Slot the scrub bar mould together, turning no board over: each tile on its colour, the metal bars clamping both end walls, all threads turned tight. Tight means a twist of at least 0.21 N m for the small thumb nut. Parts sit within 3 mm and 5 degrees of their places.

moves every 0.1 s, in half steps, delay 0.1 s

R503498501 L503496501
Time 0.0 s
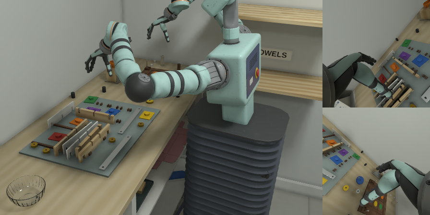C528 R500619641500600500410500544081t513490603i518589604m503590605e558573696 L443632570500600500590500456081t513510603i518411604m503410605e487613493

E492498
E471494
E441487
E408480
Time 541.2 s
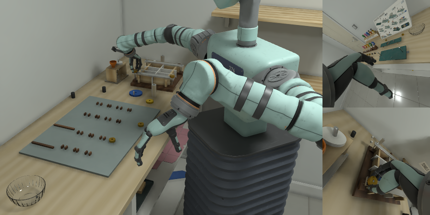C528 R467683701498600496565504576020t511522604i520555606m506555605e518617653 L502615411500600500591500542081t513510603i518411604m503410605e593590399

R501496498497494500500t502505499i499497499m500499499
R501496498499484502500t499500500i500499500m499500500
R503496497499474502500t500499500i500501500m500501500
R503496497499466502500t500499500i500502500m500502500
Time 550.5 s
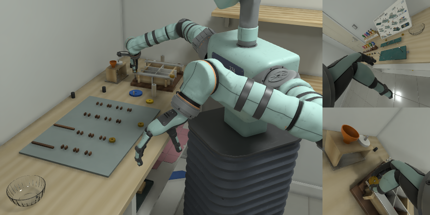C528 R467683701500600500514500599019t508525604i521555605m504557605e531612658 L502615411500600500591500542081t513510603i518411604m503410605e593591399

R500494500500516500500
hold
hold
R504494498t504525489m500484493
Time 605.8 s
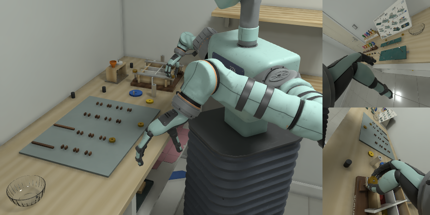C528 R519683684500600500419499441019t513523604i520555605m506555605e583637645 L503615411500600500591500542081t513510603i518411604m503410605e593590399

hold
Rt501520493
Ri498490497m499491496
R498496499501502498500t501521492m499490496
R498496499501514498500t501522492
R500496500500528500500t501524490i499488496m500489495
R500496500499534502500
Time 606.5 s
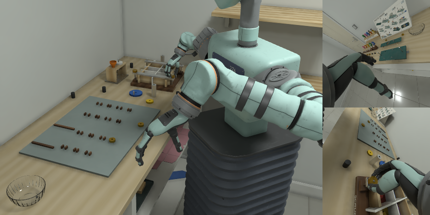C528 R519683684500600500413500450019t512524604i520554605m505556605e585638643 L503615411500600500591500542081t513510603i518411604m503410605e593590399

R498496499500536500500t503524491
R498496499500536500500m499487495
R499496502502534501500
R499496502500530500500t508524491i497491497e516512480
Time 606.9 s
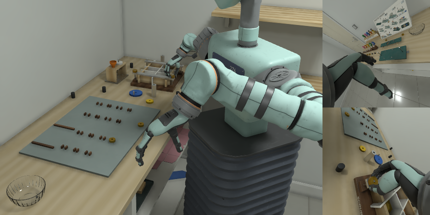C528 R519683683500600500403500475018t508524603i521553604m506556605e590640639 L503615410500600500591500542081t513510603i518411604m503410605e593590399

R499496502500526500500
R499498502500516500500
R499498504t511525491m498486494
hold
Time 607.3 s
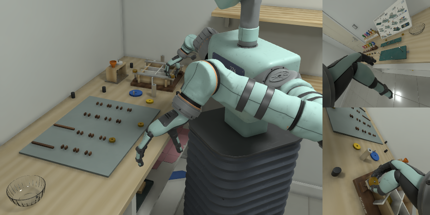C528 R519683683500600500401500486018t507524603i520552604m506557605e591642637 L503615410500600500591500542081t513510603i518411604m503410605e593590399

R499498504500502500500t513525491
hold
R499496504
R496496505500504500500
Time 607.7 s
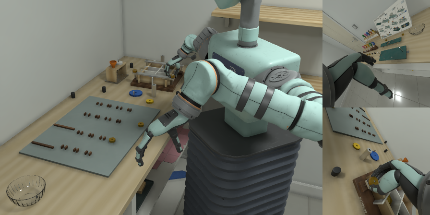C528 R519683683500600500401500486018t508524603i521553605m504556605e591641637 L503615410500600500591500542081t513510603i518411604m503410605e593590399

R496498505500506500500
R496498505500508500500t512524490i497489496
R496498505500508500500
R496498505500508500500
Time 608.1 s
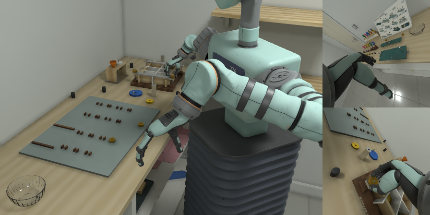C528 R519683683500600500401500490018t509524604i521553605m504556605e592642637 L503615410500600500591500542081t513510603i518411604m503410605e593590399

R496498505500510500500t513525490
R498498506500510500500
R498498506500510500500
R496498505500510500500
